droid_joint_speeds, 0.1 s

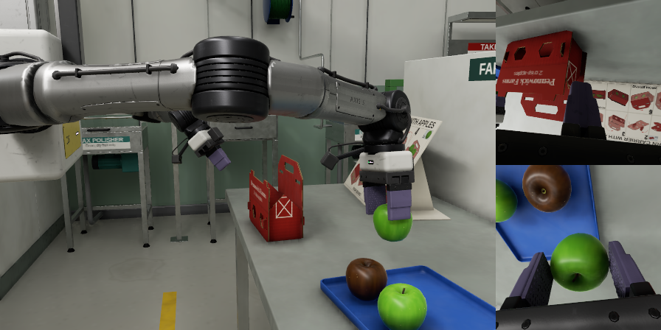R joints 94 37 -106 67 91 -84 30, 655 -334 990, 0 -15 -99, 1 99 -15, 65. L joints 75 58 -87 136 47 -62 53, 448 163 1000, 54 -35 -77, 54 84 0, 0. Torso joints 341. Base. Camera 247 -994 1209, 22 96 -18, 97 -23 -2

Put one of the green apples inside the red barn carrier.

[0.15, 0.03, -0.04, 0.76, -0.02, -0.08, 0.71, 0.38, -0.02, 0.00, -0.01, 0.00, -0.02, 0.00, 0.01, 1.00, 0.006, 0.000, 0.000, 0.00]
